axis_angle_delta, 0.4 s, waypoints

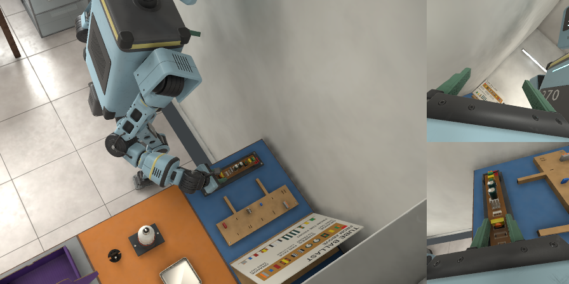R 183 -508 844, 77 12 -62, 16 -99 1, 34. L 253 93 1030, 45 -75 49, -83 -14 54, 110. Base. Camera -294 -1039 2464, 28 38 -88, 92 -38 13

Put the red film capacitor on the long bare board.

right position: -0.1 -0.3 1.8; rotation: 0.51 0.85 -0.11 0.4; gripper: 3.9
left position: 0.0 0.0 0.0
base: 0.0 0.0 0.0
